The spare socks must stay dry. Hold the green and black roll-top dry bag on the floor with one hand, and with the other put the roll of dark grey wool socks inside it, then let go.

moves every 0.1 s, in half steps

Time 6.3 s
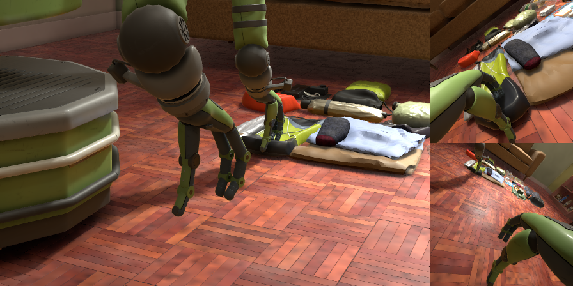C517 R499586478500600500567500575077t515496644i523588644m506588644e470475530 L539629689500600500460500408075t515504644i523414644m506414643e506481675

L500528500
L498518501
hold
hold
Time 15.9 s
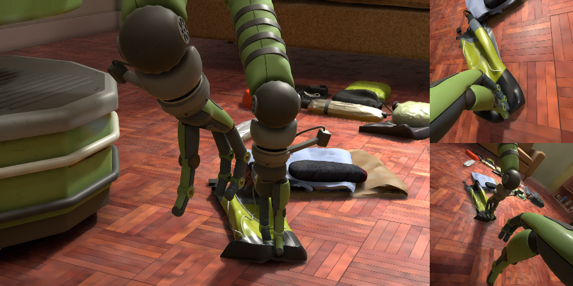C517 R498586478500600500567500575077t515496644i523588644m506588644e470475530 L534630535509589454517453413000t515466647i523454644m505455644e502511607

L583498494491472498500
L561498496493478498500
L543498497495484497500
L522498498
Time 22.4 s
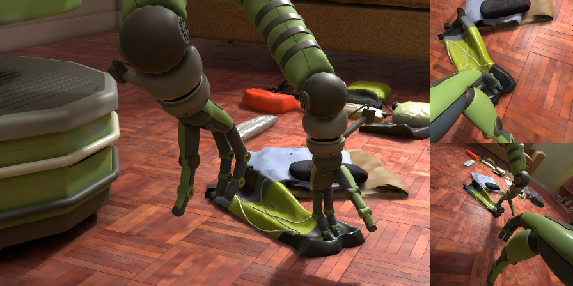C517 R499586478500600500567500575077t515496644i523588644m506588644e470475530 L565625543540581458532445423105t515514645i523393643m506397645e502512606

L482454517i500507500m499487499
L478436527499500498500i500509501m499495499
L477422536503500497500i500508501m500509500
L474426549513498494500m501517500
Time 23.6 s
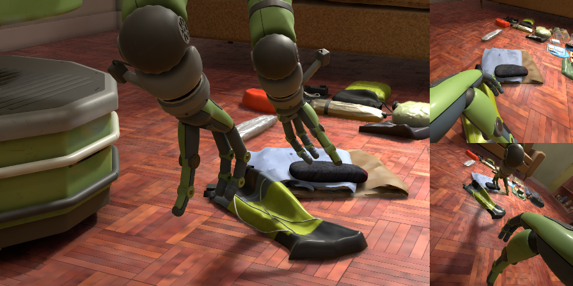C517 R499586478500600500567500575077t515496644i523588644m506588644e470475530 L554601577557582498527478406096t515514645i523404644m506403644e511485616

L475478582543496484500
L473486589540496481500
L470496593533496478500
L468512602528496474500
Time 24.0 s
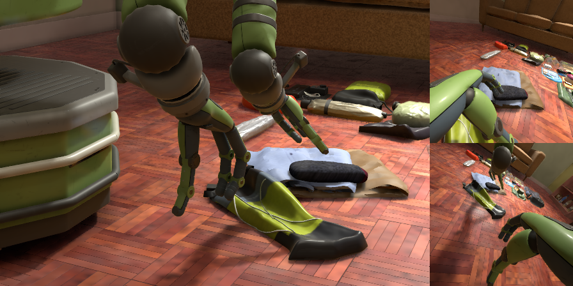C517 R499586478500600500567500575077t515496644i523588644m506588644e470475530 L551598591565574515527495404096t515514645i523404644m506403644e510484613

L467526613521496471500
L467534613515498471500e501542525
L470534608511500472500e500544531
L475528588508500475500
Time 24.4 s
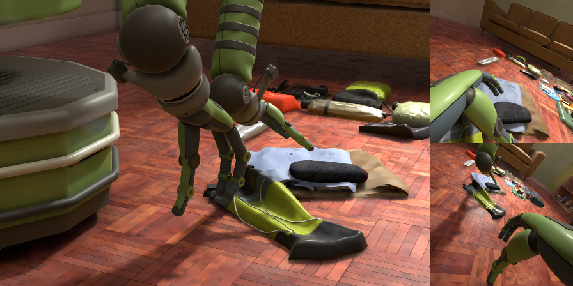C517 R498586478500600500567500575077t515496644i523588644m506588644e470475530 L546603613578558523528500404096t515514645i523404644m506403644e511490617

L481522566505500482500
L488512539503500489500
hold
hold
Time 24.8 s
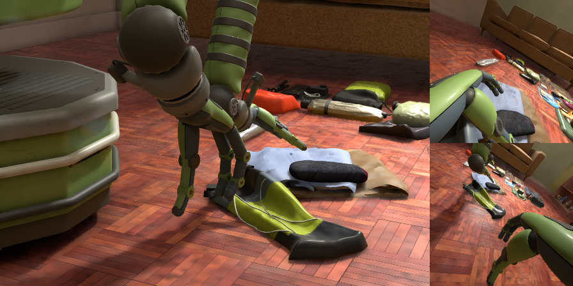C517 R498586478500600500567500575077t515496644i523588644m506588644e470475530 L544605620582553524528500404096t515514645i523404644m506403644e510494619

hold
hold
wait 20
L505510503
L510524506500502500500
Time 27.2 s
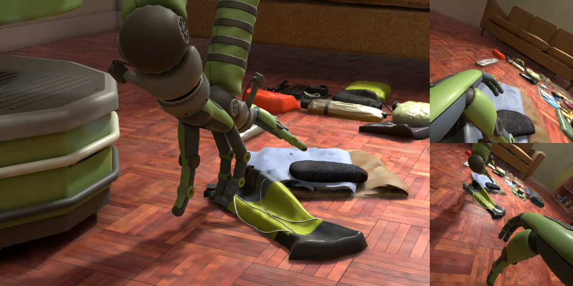C517 R499586478500600500567500575077t515496644i523588644m506588644e470475530 L545606620582553524528500404096t515514645i523404644m506403644e510494619

L520546511500504500500
L527562513500506500500
L529570515500506500500
L528568513500506500500
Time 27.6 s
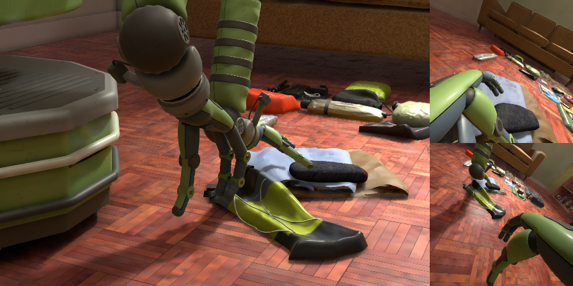C517 R499586478500600500567500575077t515496644i523588644m506588644e470475530 L549617622582552521525500403096t515514645i523404644m506403644e508503619

L522556511
L514542506
L509526504
L504518501
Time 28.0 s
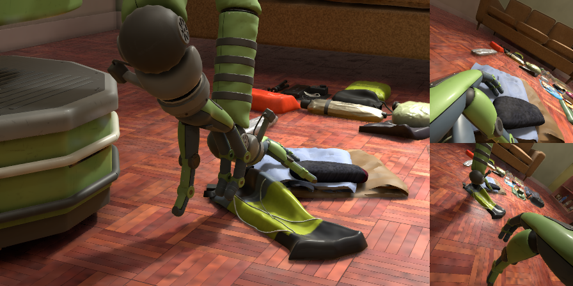C517 R499586478500600500567500575077t515496644i523588644m506588644e470475530 L552625623583553520524500403096t515514645i523404644m506403644e506510618

hold
Lm500501499
L500500500
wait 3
Lt500498501i500504500m499505501
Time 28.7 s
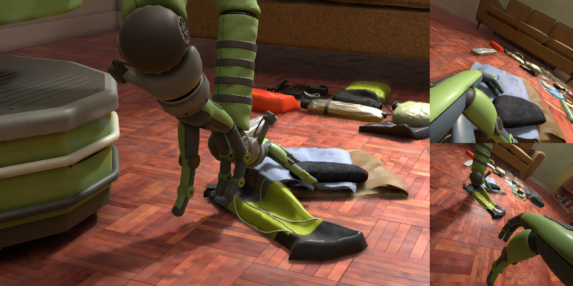C517 R499586478500600500567500575077t515496644i523588644m506588644e470475530 L552626623582553521524501403096t515514645i523404644m507404643e505512618

Lt500489500i500510500m499511501
Lt500488500i500511500m500512501
Lt500492499i500512500m500512500
Lt500500499i500512500m500512500
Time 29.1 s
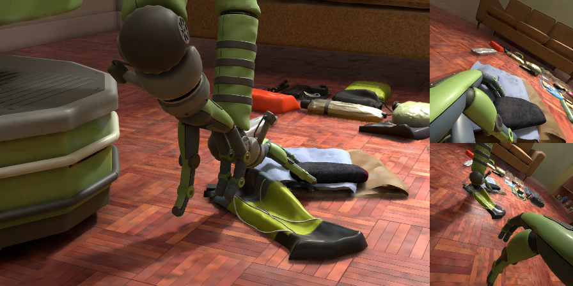C517 R499586478500600500567500575077t515496644i523588644m506588644e470475530 L552626623582553521524501403074t514506647i523418644m507417644e505512618

Lt500498498i500512500m499513500
Lt501495499i500512500m499513500
Lt501493500i500513499m500513499
Lt501505498i500514499m500513499
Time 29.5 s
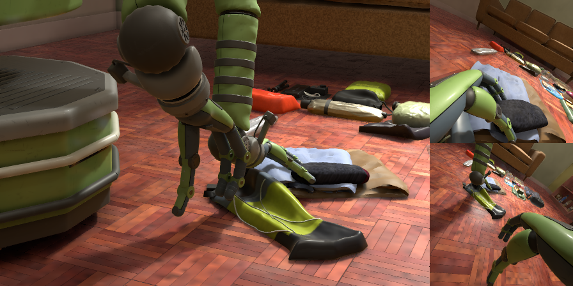C517 R499586478500600500567500575077t515496644i523588644m506588644e470475530 L552626623582553520524500403061t515505644i524429645m507430645e505512618

Lt500489503i499510498m500507498
Lt500473505i497518494m499510496
Lt501457505i497524490m499513494
Lt502461503
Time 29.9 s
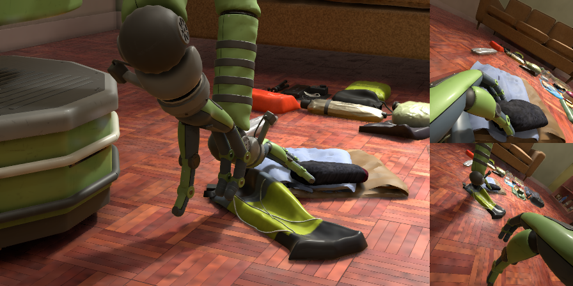C517 R499586478500600500567500575077t515496644i523588644m506588644e470475530 L552626623583553520524500403044t514494647i523437643m506435643e505512618

Lt502464501i497523491m500514495
Lt502465500i496524491m500515495
Lt503466500i496524491m500516496
Lt503466500i497524491m499516496
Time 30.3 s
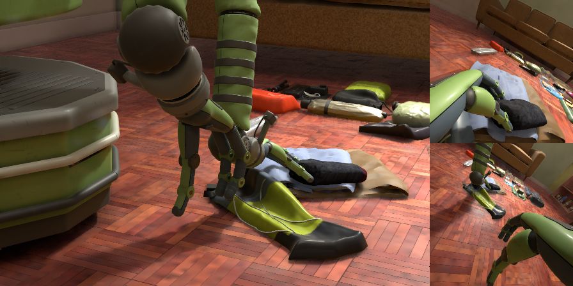C517 R499586478500600500567500575077t515496644i523588644m506588644e470475530 L552626623583553520524500403034t513488647i522440643m506438643e505512618

Lt503465500i497524491m499516495
Lt503465499i497524490m500516494
hold
Lt504466498i497523490m500515494
Lt504465498i497523490m499515494
L500496500i497524490m499516494
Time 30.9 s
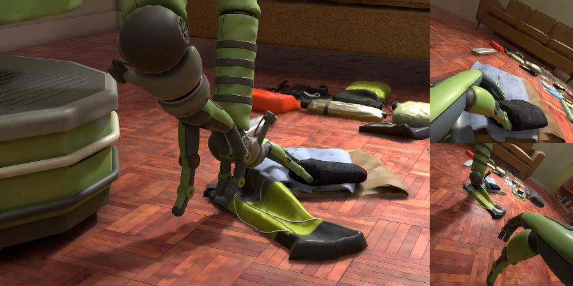C517 R499586478500600500567500575077t515496644i523588644m506588644e470475530 L552626623583553520524500403029t512486648i522443644m506441644e505512618

L498488501t505464498i497524489m499517493
L498476501i496525489
L496460501t505467499i495523490
L495446504500502500500t505471499i495521491m499515494
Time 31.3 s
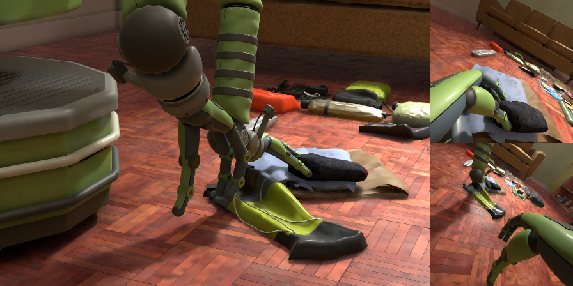C517 R499586478500600500567500575077t515496644i523588644m506588644e470475530 L552621623582553520524500403028t511486647i524444645m506442645e507508619

L490436509500504500500t505473499i496519491
L483434519500510500500t505475500i497519492m500514495
L469442531500518500500t504478501i497517493
R500498506499498498500 L455454548500526500500t504481501i497516493m500512495
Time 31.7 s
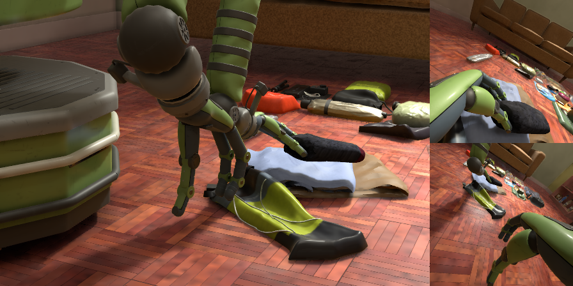C517 R499586478500600500567500575077t515496644i523588644m506588644e470475530 L549612626583553515518500402030t512487647i525444645m506442646e510497622

R502498516499496498500 L442464560500534500500t504484501i497514494
R506500538499490498500 L432470571499540498500t503486501i497513495m500511496
R511502563498484499500e496502553 L429474574499544498500e506484536
R515502593498478499500e492502575 L427478574500546500500t502483501i497514494m499511495e502500539
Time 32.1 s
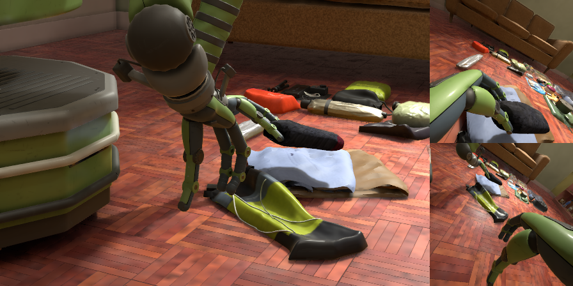C517 R500587485501600499561500579077t515496644i523588644m506588644e470475534 L537606638584553493492500400032t513490646i524443646m507442646e512491627

R519502613497474497500e487500589 L427482574500544500500t502481502i497516494m499512495e501508535
R522504625497470497500e482500594 L423488573500544500500
R522504631497468497500e479498591 L418498570500544500500t503480501i497516493
R523504635497468497500e475496590 L413506570500546500500t503476501i497517492m500513494
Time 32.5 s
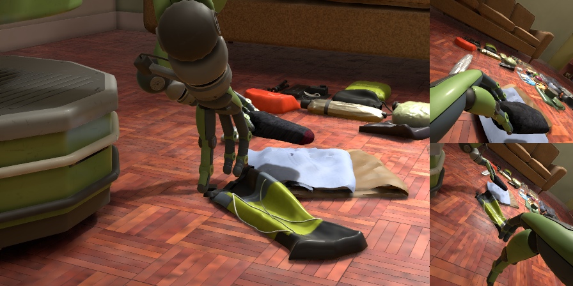C517 R504587504503600498548501587077t515496644i523588644m506588644e467474550 L525604648580553473468500405032t513490647i524444645m506443646e512494633

R522504633497468497500 L409514569500546500500t503473501i496518492
R522504633498468499500e470504585 L409518569499546498500m499513494
R524502632497468497500e467504582 L410520566499544498500t503475501i496517493
R522504633497468497500e467510576 L409526562498542499500t503476501i497516493m499512495
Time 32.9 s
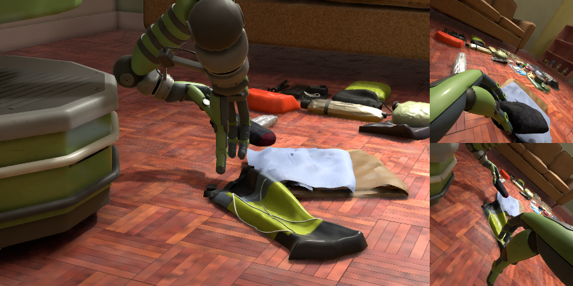C517 R509588530505600496528502596077t515496644i523588644m506588644e462474566 L507608661568553450441500420031t512490647i523445645m506443646e508510638

R520510631497468497500e465510570 L408534559498538501500t503477501e454604552
R519508630497470497500e464510566 L411536552500532500500e453578592
R513516631499470496500e465516560 L417540544500526500500e453548629
R507524629499472496500 L430538532499518498500e455528629
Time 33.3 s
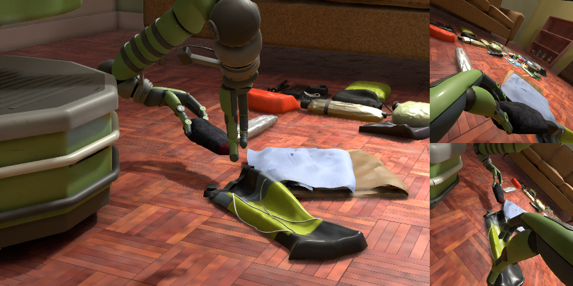C517 R513591553508600495510504599077t515496644i523588644m506588644e456476578 L492615669557553437427499432031t512490647i523445645m506443646e500524653

R502532628499474496500e475506538 L448530523499512498500t503478501e464520593
R498538627499476496500e477504531 L468520513e475514553
R498538627498476494500 L483508507
R496540628498476494500e484510523
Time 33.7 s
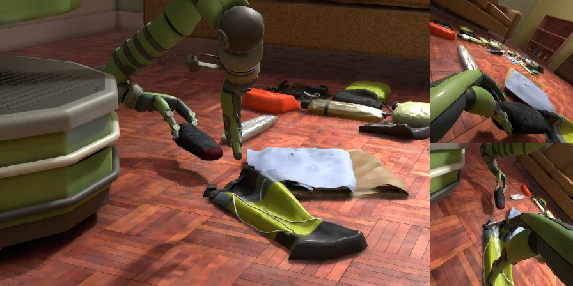C517 R513598576510599495495505600077t515496644i523588644m506588644e452478585 L486619671555553435424500435031t512490647i523445645m506443646e495527665

R496540628499476496500
R496538628501476496500 Li497515493
R494540628501476496500e487530514
R494538622501476496500e488532510
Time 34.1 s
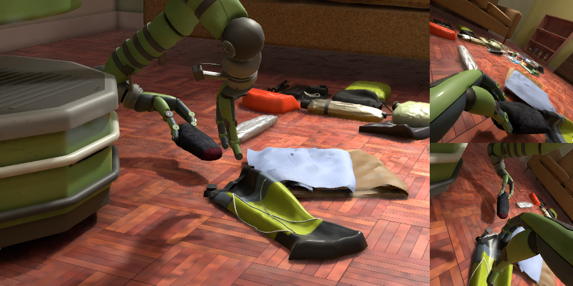C517 R513604595513599496482506598077t515496644i523588644m506588644e449482589 L486619671555553435424500435031t512490647i523445645m506443646e495527665

R497534611499478496500e488538508 Li498516493
R497528592499482496500e495538504 Lt503477501
R498520569499486496500e501524496
R500512544
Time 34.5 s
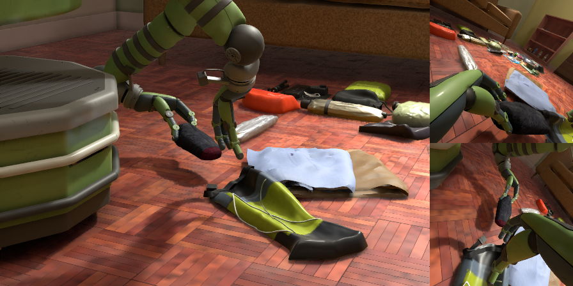C517 R513610614516599497470508595077t515496644i523588644m506588644e448488589 L486619671555553435424500435031t512490647i524445645m506443646e495527665

Lt503479501i497515493
R500500508502498499500 Lm499511495
Lt503480501i497514494
Lt503481501
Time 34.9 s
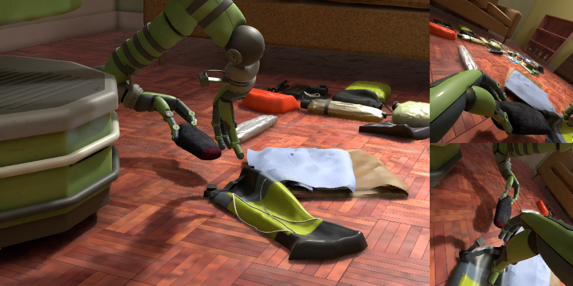C517 R513611615516599497469507595077t515496644i523588644m506588644e448488589 L486619671555553435424500435031t512490646i524445645m506443646e495527665

Lm500511495
hold
hold
R499496498 Li497513494
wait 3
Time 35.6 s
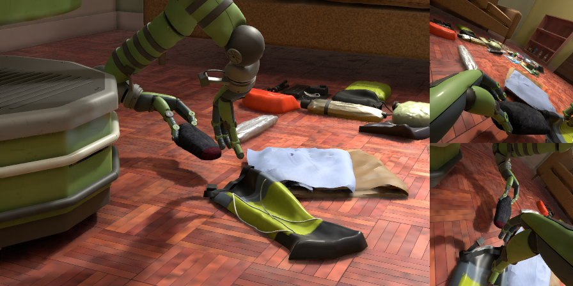C517 R513610615516599498469507595077t515496644i523588644m506588644e448488589 L486619671555553435424500435032t512490646i524444645m506443646e495527665

R499510502
R500526508
R500556515e511552472
R501576518e512572459
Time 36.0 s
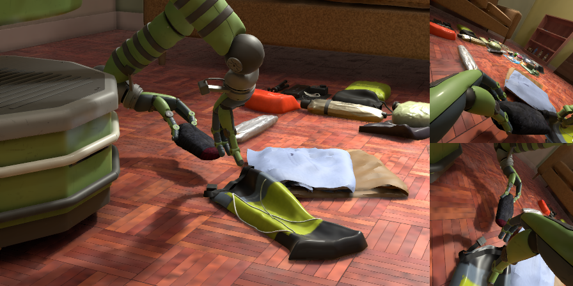C517 R514617617516599497469507595077t515496644i523588644m506588644e449492587 L486619671555553435424500435032t512490646i524444645m506443646e495527665

R502582516e511582451
R500574515502502499500e513576449
R498558509e519556443
R499544504e524540437
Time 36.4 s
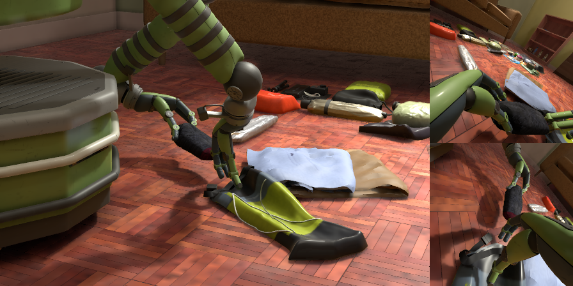C517 R513628619515599498470507595077t515496644i523588644m506588644e451506578 L486619671555553435424500435032t512490646i524444645m506443646e495527665

R502528501e521530442
R504516499e516522454
R504506499e508512471
Re504504484
